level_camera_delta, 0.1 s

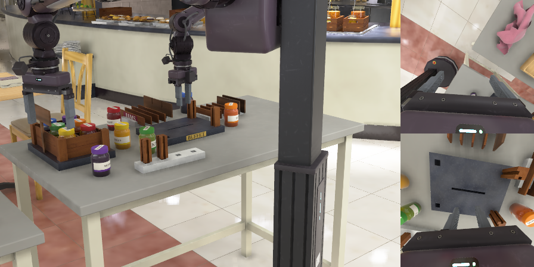R -70 459 1901, 0 100 -1, 62 1 78, 38. L -370 342 1244, 0 100 0, -90 0 45, 110. Base. Camera 586, -1 29 96, 100 2 0

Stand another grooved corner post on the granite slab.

R500500499 L500500499500500500500 B505494565
